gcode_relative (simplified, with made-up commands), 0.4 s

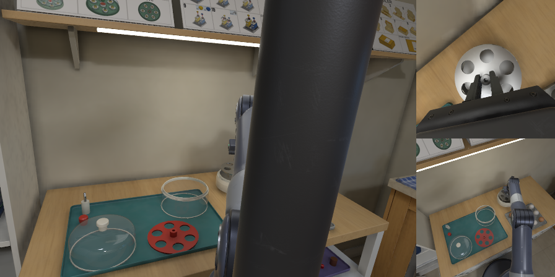R 579 -528 107, 27 -22 -94, -61 -79 1, 21. Base. Camera -133 281 540, 72 -63 -29, -64 -77 7

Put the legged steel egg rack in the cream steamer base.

G91 G1 X-0.3 Y-0.7 Z-21.0 A0.0 B0.0 C0.0 S0.0
